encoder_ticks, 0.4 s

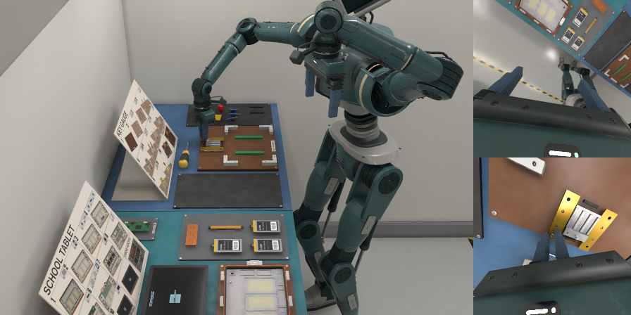R joints 76 62 -108 89 83 -60 -166, 437 -387 34, 0 -1 -100, -26 97 -1, 12. L joints 160 61 -126 93 -58 115 -151, 360 379 521, 0 0 -100, 0 -100 0, 110. Torso joints 471. Base. Camera 960 1428 1109, -29 -80 -53, -94 34 0
2914,2759,815,3061,2991,1369,164,12,3865,2743,610,3108,1387,3361,329,110,471,0,0,2048

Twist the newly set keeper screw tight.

2914,2759,815,3061,2991,1369,164,0,3865,2743,610,3108,1387,3361,329,110,471,0,0,2048
